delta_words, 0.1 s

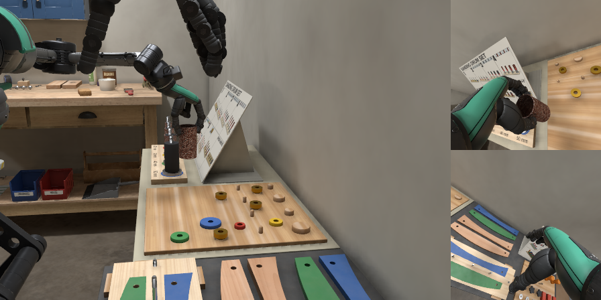R -72 31 418, 0 100 0, 99 0 12, 96, tips 15 -12 123, 21 106 124, 4 106 125, -13 107 122, -28 104 102. L -101 270 1154, 1 100 1, -78 1 -63, 44, tips 15 -17 124, 24 -75 125, 6 -75 125, -10 -42 56, -21 -42 51. Base. Camera 445, 0 27 96, 100 -1 0

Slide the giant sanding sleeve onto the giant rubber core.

R right 0t500500500 L left 22 up 27 away 42 tipleft 1 close 15t501487498i499507499m499506499r500499499l500500500 B500500500
